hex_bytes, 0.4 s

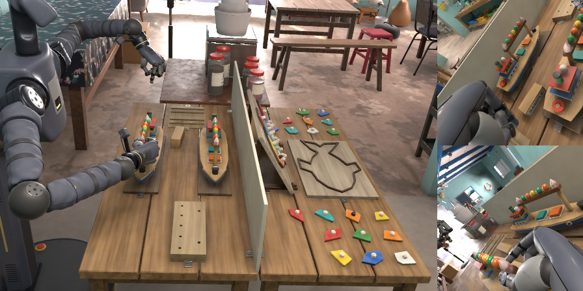R -220 748 1364, -36 19 91, 93 -1 37, 5, tips 16 34 124, 15 63 126, 7 45 64, -10 42 57, -22 42 52. L -235 675 1747, 0 100 0, -86 0 52, 0, tips 21 -44 80, 17 -47 124, 6 -44 74, -10 -40 66, -22 -38 60. Camera 914, 3 48 88, 100 -6 0

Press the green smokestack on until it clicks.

8C27FD7D3800800800DE77FC7A78017FF81D8018007F38418027F08388077E7826B255EB8EC7F67FD534FFF800800800800800800800800800800800800800800800
